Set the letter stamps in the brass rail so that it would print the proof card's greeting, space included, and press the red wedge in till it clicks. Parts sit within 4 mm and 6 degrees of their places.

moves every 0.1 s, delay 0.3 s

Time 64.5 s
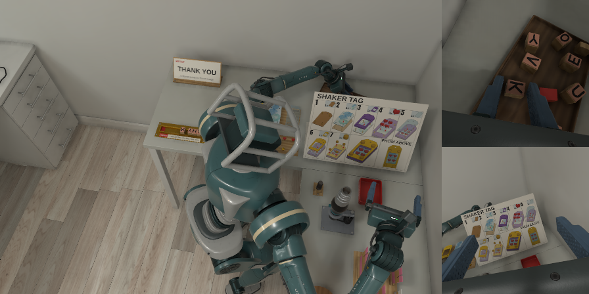C558 R616751369537520591592501462110e558787276 L636848538569571487481500402034e530807513

hold
hold
hold
hold
hold
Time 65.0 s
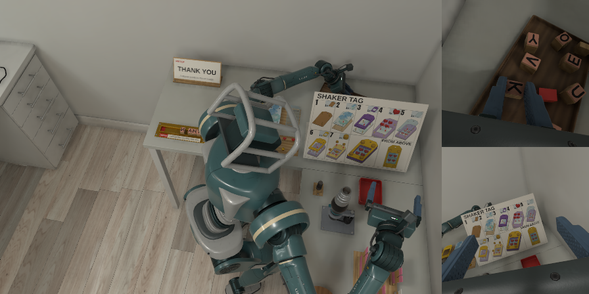C558 R616751369537520591592501462110e558787276 L636848538569571487481500402024e530807513

hold
hold
L499500501
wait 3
L500486499
L498472499500501500500
L486467497500504500500
L472471493500507500500
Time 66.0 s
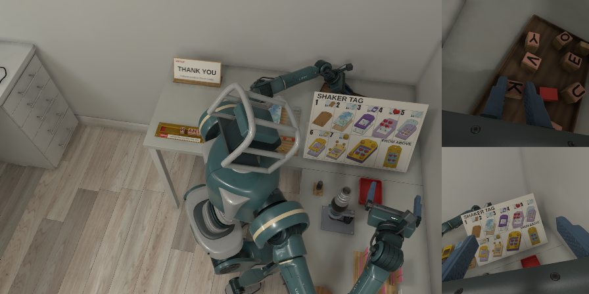C558 R616751369537520591592501462110e558787276 L636846538569571487481500402024e530807514

L456483490499511500500
L446494486499515500500
L441500485499516500500
L439502485499516500500
L439505485499516500500
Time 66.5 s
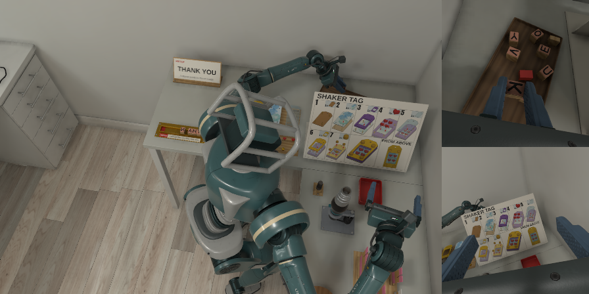C558 R616751369537520591593501462110e558787276 L618834534566571476466501406024e511806523

L439507485500516500500
L440507485500516500500
L443507486499516501500
L453507489499513501500
L466505492499509500500
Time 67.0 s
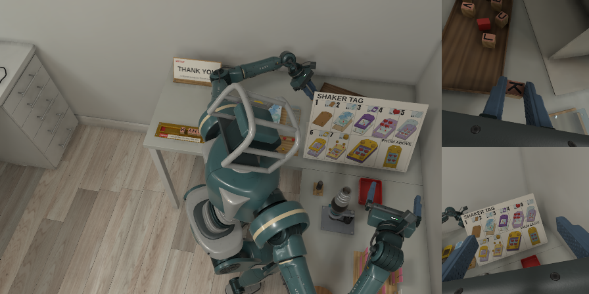C558 R616750369537520591593501462110e558787276 L585836526557571459441501420024e482802527

L482503495500505500500
L494501499500502500500
hold
hold
B499500501
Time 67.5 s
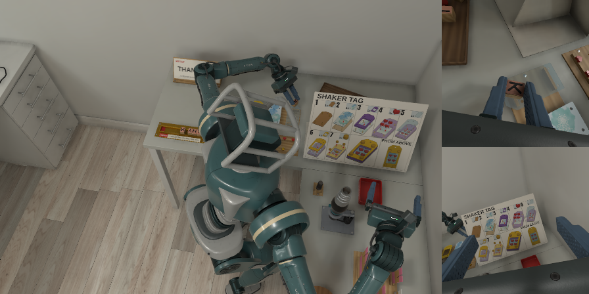C558 R616751369537520591592501462110e558787276 L570838523550571450429500429024e471795527

B494500507
B485500519
B474500533
B463499545
B455498555
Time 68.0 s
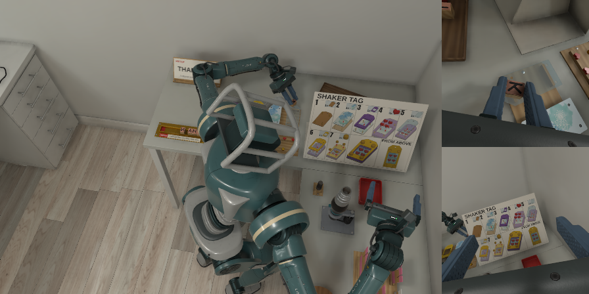C558 R615751371535520592593501464110e558787276 L564839523551571451431500427024e465795525

B448498564
B444498570
B442497573
B441497573
L501500499 B443497571
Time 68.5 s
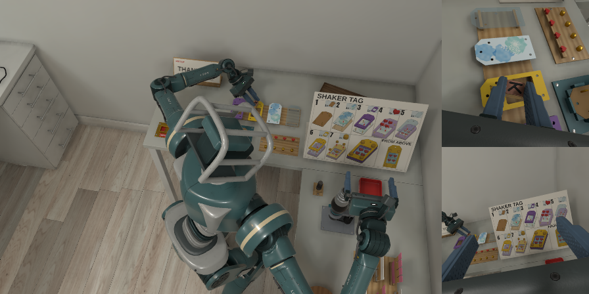C558 R595751384514520597599501486110e561787279 L512838521561571464449500414024e415795501

B446497567
B453498559
B461499549
B469499539
B479499526
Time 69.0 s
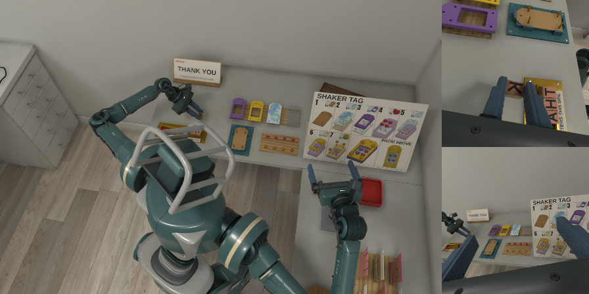C558 R569750393488520597599500512110e563787283 L453838504568571481473500404024e365795460

B490500512
hold
hold
hold
hold
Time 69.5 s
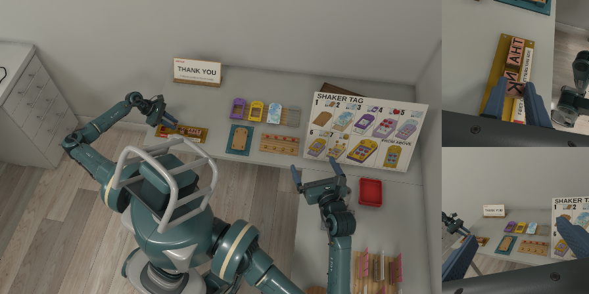C558 R560750394480520596598501520110e564787284 L435838495569571487481500402024e351795443

hold
L501507502
L503514503500501500500
L503517502
L502516501
L504511499
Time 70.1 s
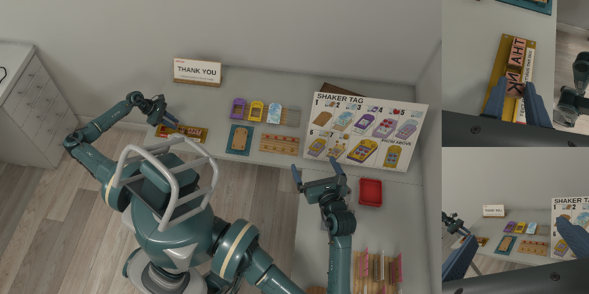C558 R561751394480520596598501520110e564787284 L436841496569571486481500402024e353797444

L509506498
L511503498
L510501498
L506501499
L501502500
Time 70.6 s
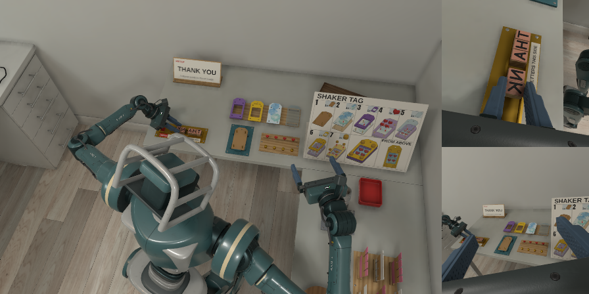C558 R561751394480520596598501520110e564787284 L439847495569571486480500402024e355801445

hold
hold
hold
L500500500
hold
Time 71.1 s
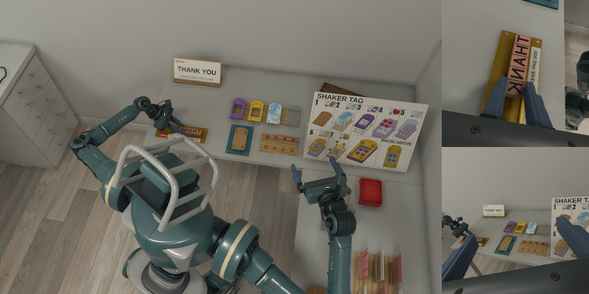C558 R561751394480520596598501520110e564787284 L441847495569571486480500402024e355802445

L501500500
hold
hold
L500500500500500500510
L500500500500500500508
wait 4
L501485500
L504472502500499500500
L516470511500496500500
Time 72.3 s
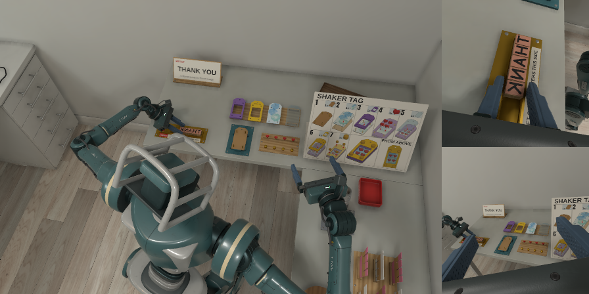C558 R561751394480520596598501520110e564787284 L441847495569571486480500402032e356802445

L531477521500492500500
L543487529500489500500
L549496533500488500503
L551501534500487500500
L552504535501486500500
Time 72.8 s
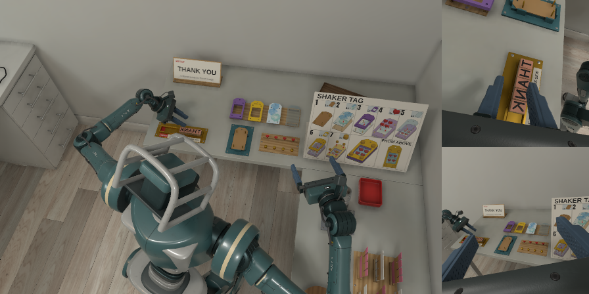C558 R561751394480520596598501520110e564787284 L451835502570571492489500401032e365804452

L551506535501486500500
L551507534501487500500
L550508533501487500500
L547509532501487499500
L538508527501489499500
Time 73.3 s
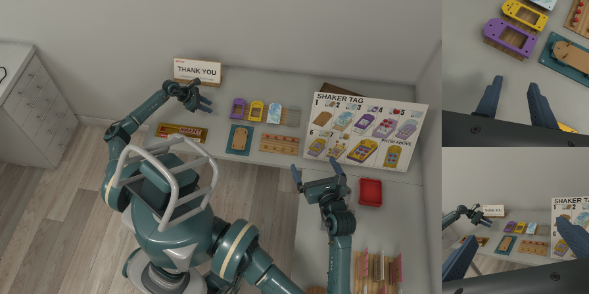C558 R561750394480520596598501520110e564787284 L479837520570571509513499401035e392809463

L528507520500492500500
L515504511
hold
L499501501501499500500
hold
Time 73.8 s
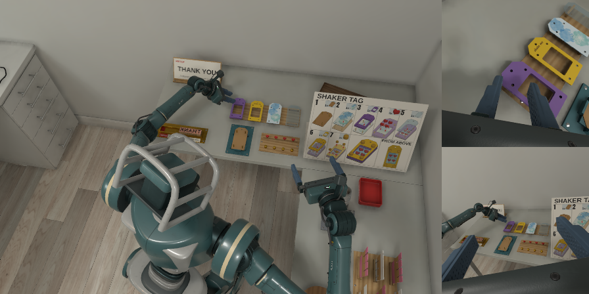C558 R561751394480520596598501520110e564787284 L500840534567571521531499405035e415806465

hold
hold
hold
B503500497
B509500488
B517500476
